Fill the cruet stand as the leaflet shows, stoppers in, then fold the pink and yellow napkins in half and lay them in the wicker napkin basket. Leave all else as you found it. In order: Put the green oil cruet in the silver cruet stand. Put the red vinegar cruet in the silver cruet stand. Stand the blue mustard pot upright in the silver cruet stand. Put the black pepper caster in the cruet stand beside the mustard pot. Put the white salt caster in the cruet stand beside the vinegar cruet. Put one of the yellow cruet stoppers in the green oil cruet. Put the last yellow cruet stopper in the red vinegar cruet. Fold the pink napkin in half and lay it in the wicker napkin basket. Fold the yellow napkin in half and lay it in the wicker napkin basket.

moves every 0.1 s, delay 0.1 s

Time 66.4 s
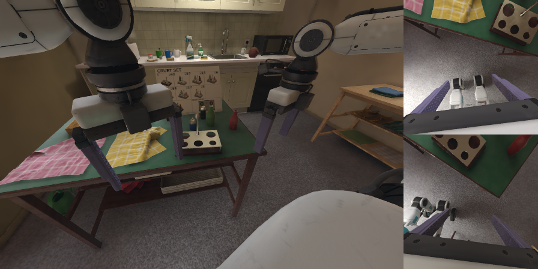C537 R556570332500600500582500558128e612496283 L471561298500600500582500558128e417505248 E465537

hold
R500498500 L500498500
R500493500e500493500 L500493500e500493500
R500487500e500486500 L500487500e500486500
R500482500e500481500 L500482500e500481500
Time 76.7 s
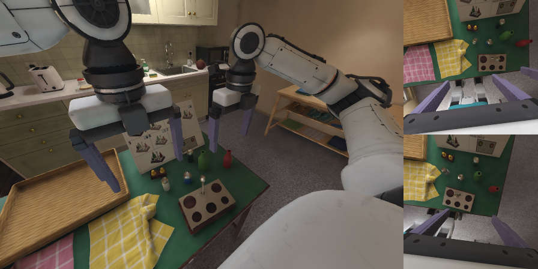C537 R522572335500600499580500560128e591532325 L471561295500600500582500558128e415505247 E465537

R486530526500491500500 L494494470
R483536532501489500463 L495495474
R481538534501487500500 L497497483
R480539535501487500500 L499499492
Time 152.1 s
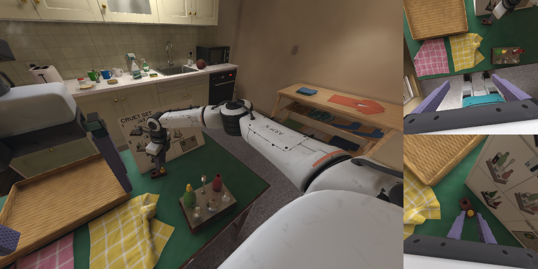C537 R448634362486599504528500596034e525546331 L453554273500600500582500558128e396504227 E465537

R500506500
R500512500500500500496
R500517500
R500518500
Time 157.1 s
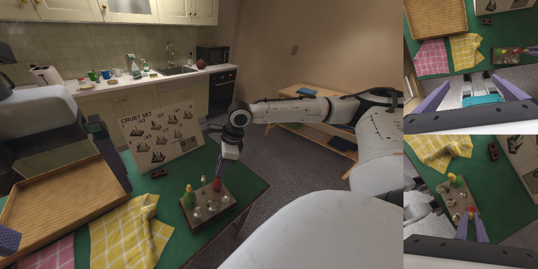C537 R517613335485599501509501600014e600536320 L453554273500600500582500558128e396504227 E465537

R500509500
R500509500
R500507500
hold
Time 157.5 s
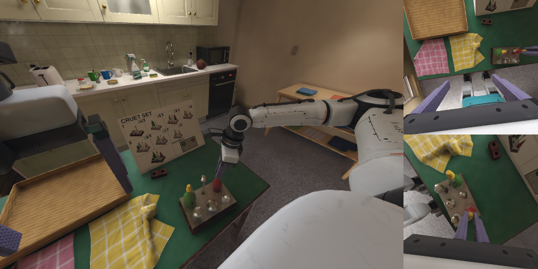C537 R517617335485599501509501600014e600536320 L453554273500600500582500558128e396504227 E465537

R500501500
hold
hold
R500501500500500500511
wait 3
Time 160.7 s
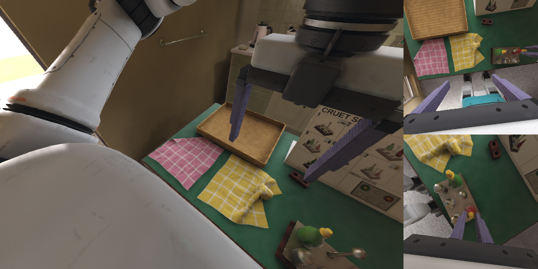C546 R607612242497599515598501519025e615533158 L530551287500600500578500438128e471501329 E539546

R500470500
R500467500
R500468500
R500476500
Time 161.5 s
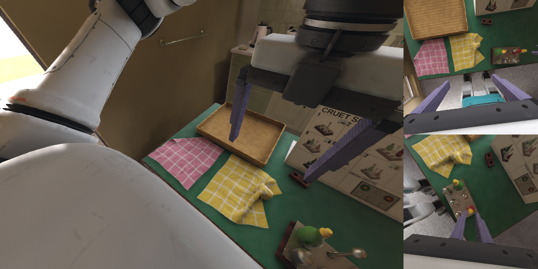C546 R607593242497599515598501519025e615530157 L530551287500600500578500438128e471501329 E539546

hold
B497500503
B489500512
B477499524
B464499536
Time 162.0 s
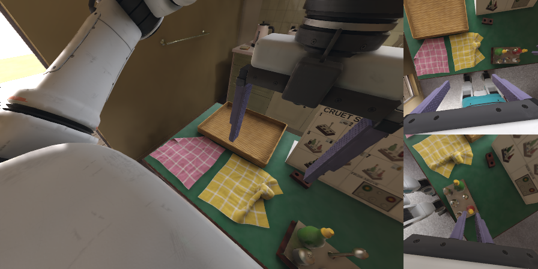C546 R607594242496599515598501519025e614530157 L530551287500600500578500438128e468501327 E539546

R498499499 B454498547
L498499499 B446498556
R499500501 B441497561
L499500500 B437496564
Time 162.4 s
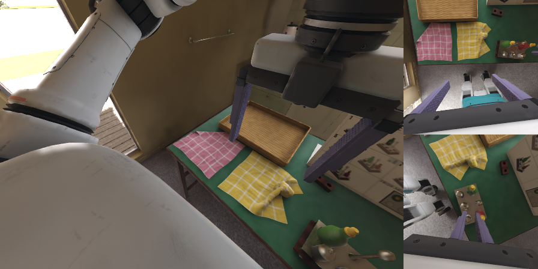C546 R607594242496599514598501519025e614530158 L530551287500600500578500438128e465501326 E539546

B437496566
B439496564
R501500500 B443497559
B450497552
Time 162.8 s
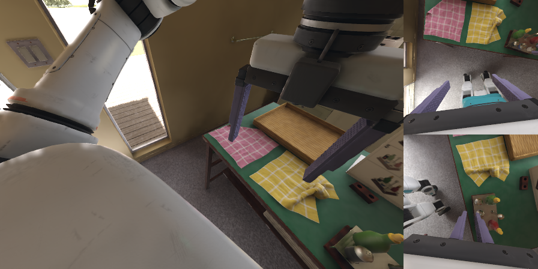C546 R607594243497599514598501519025e615530158 L530551287500600500578500438128e466501327 E539546

B458498544
B469499533
R501501500 B481500520
L502500501 B493500508
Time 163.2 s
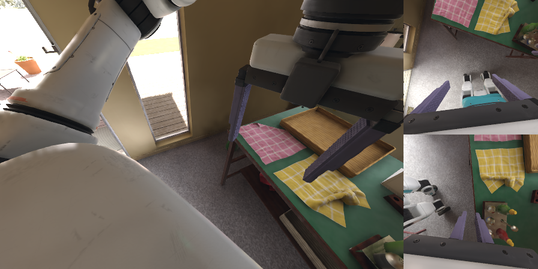C546 R607594243497599515598500519025e615530158 L530551287500600500578500438128e470501329 E539546

R502501500
L502501500
hold
hold
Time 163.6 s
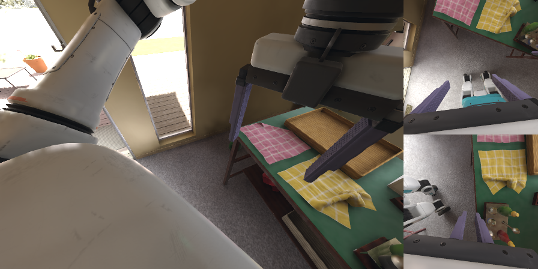C546 R607594242497599515598501519025e615530157 L530551287500600500578500438128e470501329 E539546

hold
hold
B501500501
B506500506
B516500517
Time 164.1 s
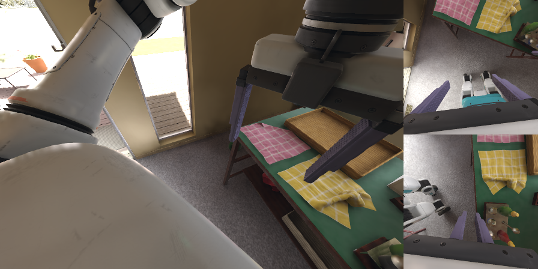C546 R607594242497599515598501519025e616530159 L530551287500600500578500438128e471501330 E539546

B529501530
R501501503 L501501503 B540502542
B549502551
B555503558
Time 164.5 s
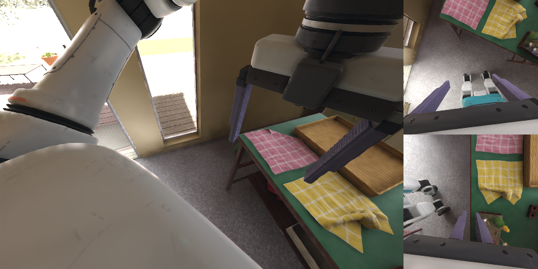C546 R607594243497599515598500519025e618530163 L530551287500600500578500438128e470501331 E539546

R500500501 B560503564
B563504567
L499500501 B564504568
B563504566
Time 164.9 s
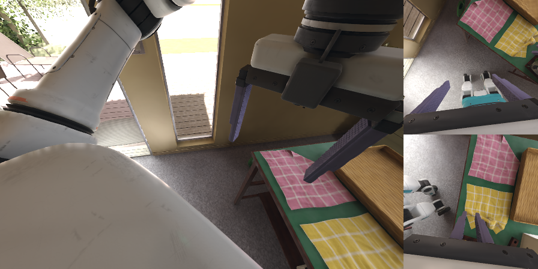C546 R607594243496599515598501519025e619530164 L530551287500600500578500438128e469501332 E539546

L499500500 B558503562
B552503555
B544502546
B534502536
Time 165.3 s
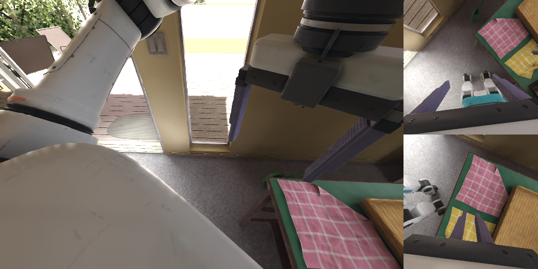C546 R607594243496599514598501519025e617530162 L530551287500600500578500438128e470501331 E539546

B523501525
R499499498 L499499498 B511500513
R499499497 L500499498
hold
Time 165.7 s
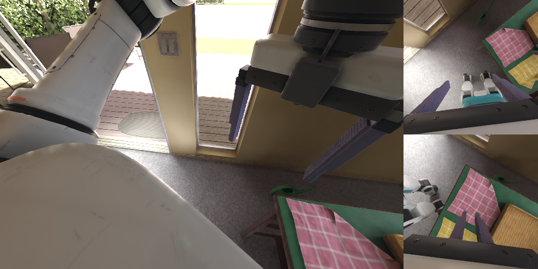C546 R607594242496599514598501519025e615530157 L530551287500600499578500438128e470501329 E539546

R500500499
hold
hold
hold
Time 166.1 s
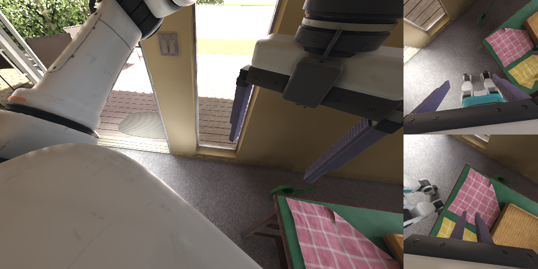C546 R607594242497599515598501519025e615530157 L530551287500600500578500438128e471501329 E539546

hold
B500500497
B502500491
B504500482
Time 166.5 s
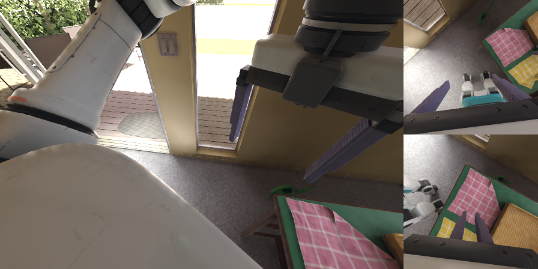C546 R607594242497599515598501519025e615530158 L530551287500600500578500438128e471501329 E539546

B506500472
L501500500 B508500463
R500500499 B510500456
B512499449
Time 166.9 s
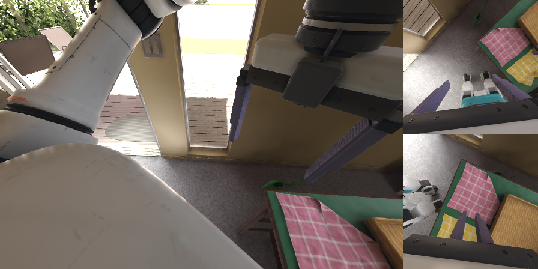C546 R607594242497599515598501519025e615530157 L530551287500600500578500438128e471501329 E539546

B513499441
R501500499 B514499435
L501500499 B515499430
B516499426
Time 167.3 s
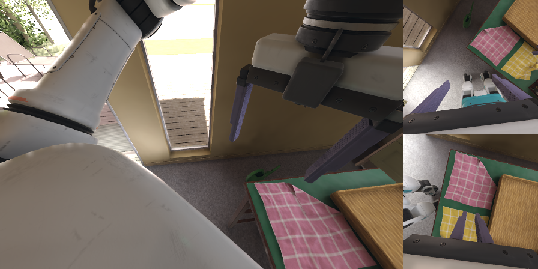C546 R607594242497599515598501519025e615530157 L530551287500600500578500438128e471501329 E539546

B517499423
B518499421
B518499420
B517499420
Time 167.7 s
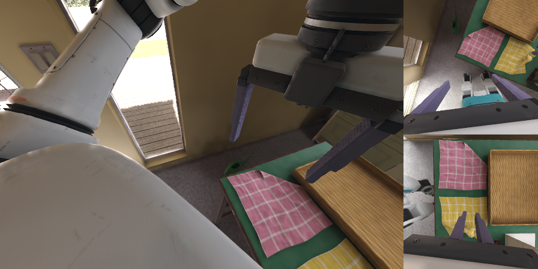C546 R607594242497599515598501519025e615530157 L530551287500600500578500438128e471501329 E539546

B517498422
B517498424
B516499427
B515499431
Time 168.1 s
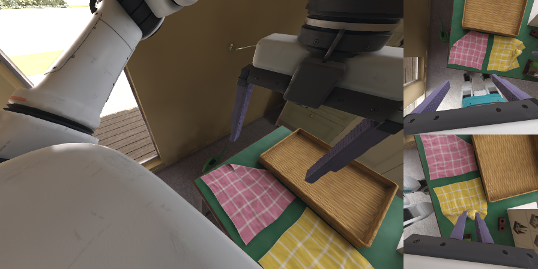C546 R607594242496599515598501519025e614530157 L530551287500600500578500438128e471501329 E539546

L499500500 B514499436
B512499442
B511500449
B510500457
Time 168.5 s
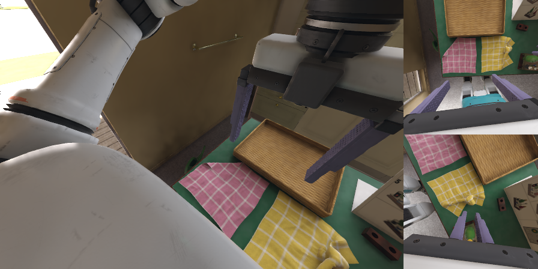C546 R607594242496599515598501519025e615530157 L530551287500600500578500438128e471501329 E539546

B508500465
R500500501 B506500474
L499500500 B503500483
R499500501 B501500492
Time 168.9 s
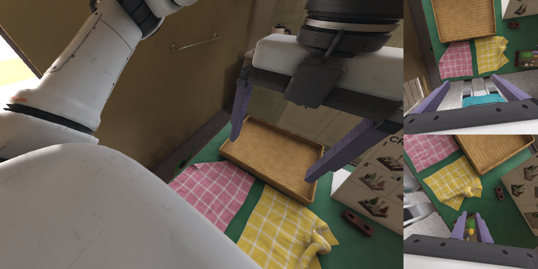C546 R607594242496599515598501519025e615530157 L530551287500600500578500438128e471501329 E539546

hold
hold
hold
hold
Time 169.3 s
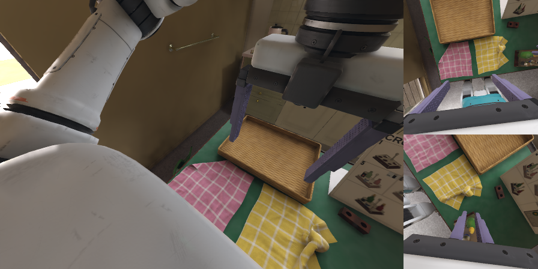C546 R607594242497599515598501519025e615530157 L530551287500600500578500438128e471501329 E539546

E495500
E476500
E445500
E417500
E403500
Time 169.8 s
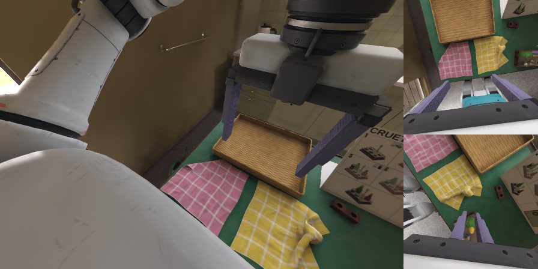C546 R605594257495599514595501532025e624530174 L522551290500600500586500449128e457501324 E531546

E411500
E439500
hold
hold
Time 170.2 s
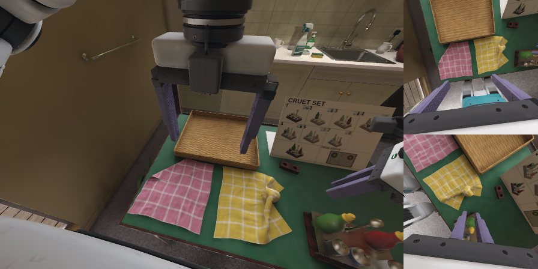C546 R589594291490599511578501563025e635530220 L500551294500600500598500482128e427501304 E511546

hold
hold
hold
hold
R494503501500498500512 L497506502500502500460
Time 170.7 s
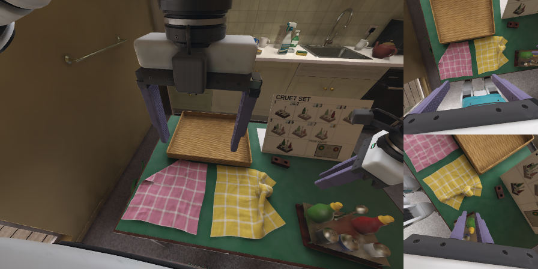C546 R587594293490599511576501565025e635530223 L498551294500600500599500484128e425501302 E509546

R486506502500496499500 L493514505500504500460
R473511504499493498500 L487526510500507500460
R462515505499491498500 L482536513500510500460
R454519506498489498500 L478543516500512500460
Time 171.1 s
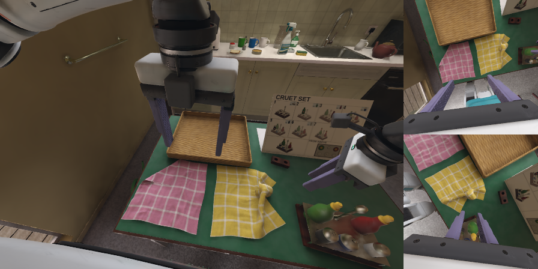C546 R576598295491599509570500572037e633529234 L493562298500600500596500474087e419509304 E509546

R451520507498487498500e481494552 L477546517500513500460
R450521508499487498500 L477547517500513500481e472528498
R450521507499487498500 L476547517500513500500
R449521506499487499500 L476547517501514500500
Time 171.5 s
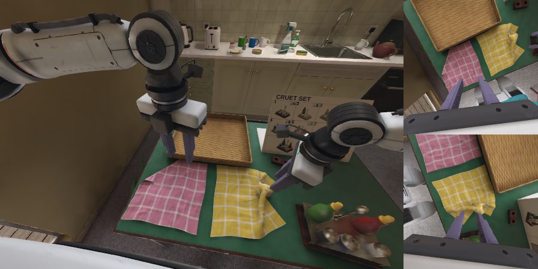C546 R554608298494600505554499584037e623527258 L483583306500600499589500455046e408522304 E509546

R450521507499487499500 L476548517501514500500
R450520508499487498500 L477547517500513500500
R450520508499487498500 L477547517500513500500
R450521507499487498500e452510535 L476547518501514500500
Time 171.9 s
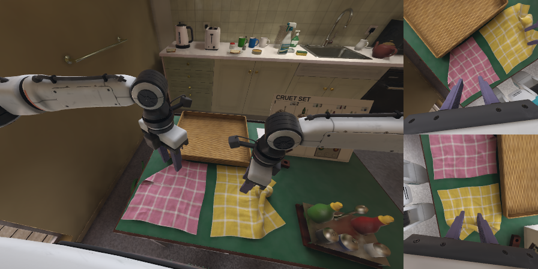C546 R532617301497600501536500593037e604532278 L472604313500600499578499437046e398534300 E509546

R450522507499488499500e450511530 L476547517501514500500e486518490
R451523507500491499500 L477548517501513500500e489517491
R452523507501493499500 L479548516501513500500e491517492
R455522507500494499500 L482546513500510500500e494516494
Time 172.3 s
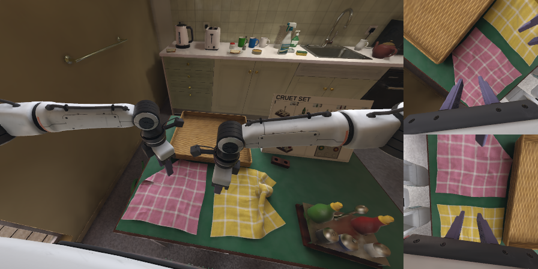C546 R510627304499600500522500598037e581537289 L462625321500600500563500423046e393542296 E509546

R460520506500495500500 L486542511500506500500e497515496
R471515505501497500500 L491531506501503500500e500512498
R483509504501498500500 L497519502
R493503502 L500509501
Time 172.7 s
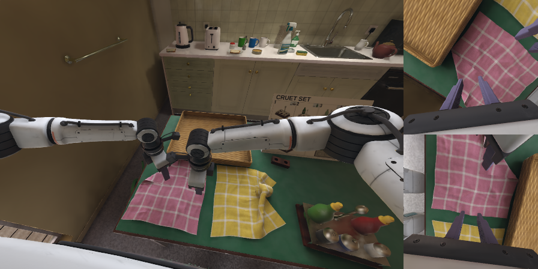C546 R497634307501600500516500599037e567543292 L458640324500600500559500419046e393548295 E509546

R498501501
hold
hold
L500504500
L500509500
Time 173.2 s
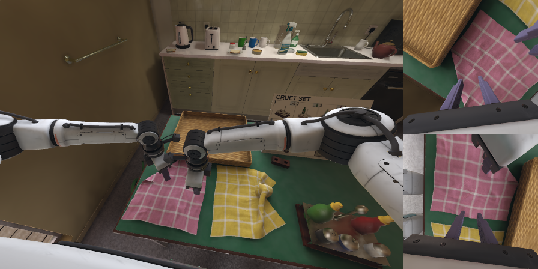C546 R496634307500600500516500599037e566543292 L458640324500600500559500419046e393548295 E509546

L500512500
L500512500
L500510500
L500507500
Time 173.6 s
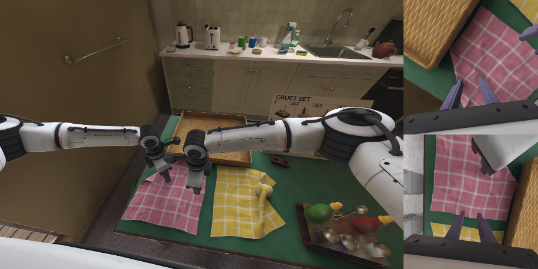C546 R497634307500600500516500599037e566543292 L458646324500600500559500419046e394551295 E509546

L500503500
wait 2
L500501500
L500502500
hold
